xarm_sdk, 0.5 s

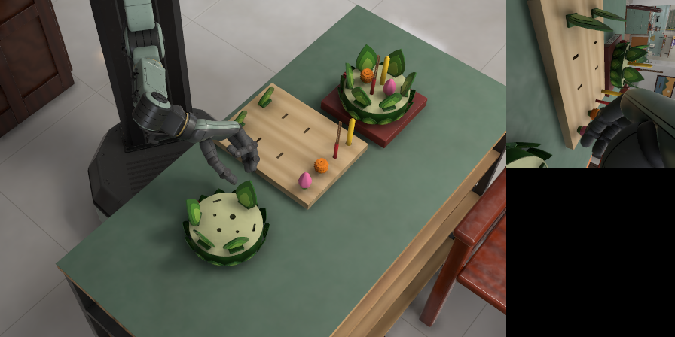R 608 136 116, 73 34 -60, -50 86 -12, 36, tips 20 29 149, 31 84 150, 8 84 150, -14 48 80. Base. Camera 1549 -83 1480, -56 15 -81, 27 96 -1
arm.set_servo_cartesian([607.6, 135.8, 116.3, -168.8, 52.3, -141.1])
arm.set_gripper_position(267)
arm.move_thumb(19.7, 28.5, 148.6)
arm.move_index(30.7, 83.7, 150.3)
arm.move_middle(8.2, 83.9, 149.8)
arm.move_ring(-13.5, 48.0, 80.0)
base.move(0.0, 0.0, 0.0)

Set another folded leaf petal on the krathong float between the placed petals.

arm.set_servo_cartesian([562.4, 164.1, 130.5, -190.9, 45.3, -170.5])
arm.set_gripper_position(270)
arm.move_thumb(19.5, 28.5, 149.1)
arm.move_index(30.9, 83.2, 150.2)
arm.move_middle(7.9, 83.5, 149.7)
arm.move_ring(-13.5, 47.9, 80.0)
